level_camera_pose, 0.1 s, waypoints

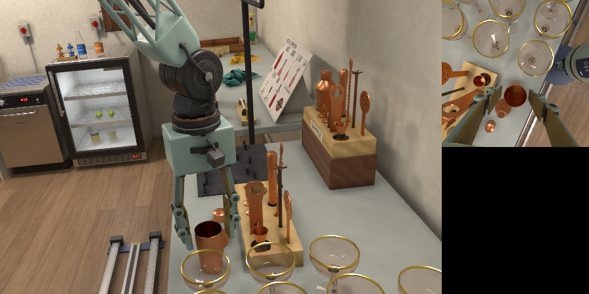R -67 508 669, 0 100 0, -95 0 -33, 78. Camera 613, -4 43 90, 100 8 0
R483627417500600500405500467078

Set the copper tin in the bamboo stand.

R483627417501600500406500467045
